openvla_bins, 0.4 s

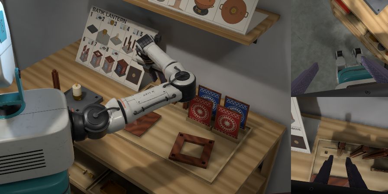R 60 -70 1768, 23 50 83, 81 37 -45, 38. L -552 -47 1317, -1 79 61, 97 -14 20, 128. Base. Camera 1991, 1 -79 -61

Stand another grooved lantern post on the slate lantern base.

146 119 153 128 127 127 75 128 128 128 128 128 128 255 128 128 128
